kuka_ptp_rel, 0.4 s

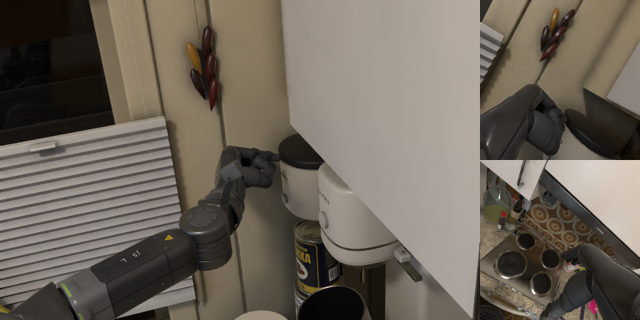R joints 163 5 -91 58 118 -109 57, 299 12 1489, 0 0 -100, 100 0 0, 96, tips 15 -12 123, 21 106 124, 4 106 125, -13 107 122, -28 104 102. L joints -29 114 23 57 19 -34 157, 528 813 1334, 91 37 -19, 29 -88 -37, 0, tips 22 -44 80, 17 -47 124, 6 -43 74, -10 -40 66, -22 -38 60. Torso joints 307. Camera 299 -24 1759, 18 88 -44, 96 -25 -10

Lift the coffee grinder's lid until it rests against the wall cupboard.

R: PTP_REL {A1 -0.05, A2 -0.06, A3 -0.01, A4 -0.08, A5 -0.02, A6 0.02, A7 -0.05}
L: PTP_REL {A1 -0.52, A2 2.28, A3 0.02, A4 -3.02, A5 4.14, A6 1.49, A7 -2.67}
L: SET_index({index_x -0.9, index_y -1.6, index_z 0.1})
